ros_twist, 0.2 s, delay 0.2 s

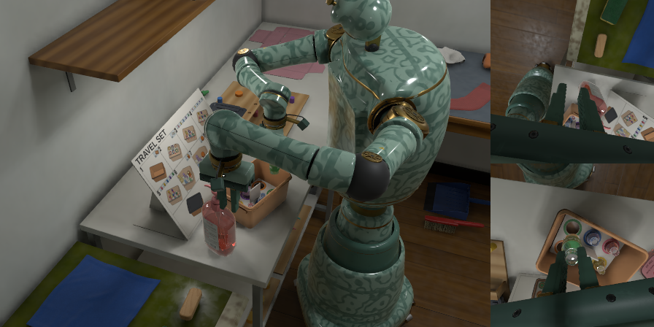R 324 -11 957, -1 0 -100, 16 99 0, 16. L 497 342 1116, -1 0 -100, 86 -52 -1, 18. Base. Camera 559 1159 1898, -10 -77 -63, -99 14 -2

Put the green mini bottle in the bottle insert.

right_twist: {linear: {x: -0.003, y: 0.002, z: -0.092}, angular: {x: 0.00, y: 0.00, z: 0.00}}
right_gripper: {position: 0.000}
left_twist: {linear: {x: 0.000, y: 0.000, z: 0.000}, angular: {x: 0.00, y: 0.00, z: 0.00}}
left_gripper: {position: 0.018}
cmd_vel: {linear: {x: 0.000, y: 0.000}, angular: {z: 0.00}}
